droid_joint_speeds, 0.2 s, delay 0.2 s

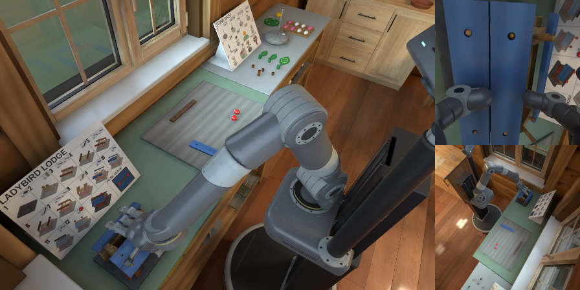R joints -57 26 -1 112 -60 39 87, 482 411 140, 52 0 -86, 86 0 52, 34, tips 0 -30 158, 30 95 176, 0 28 160, -30 96 176. Torso joints 729. Base. Camera 104 614 1025, 31 -58 -75, -85 -52 4

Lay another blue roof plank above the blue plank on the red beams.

[0.00, 0.00, 0.00, 0.00, 0.00, 0.00, 0.00, 0.74, 0.000, -0.011, 0.000, 0.000, 0.000, 0.000, 0.000, 0.020, 0.001, 0.000, 0.000, 0.000, 0.000, 0.000, 0.000, 0.00]
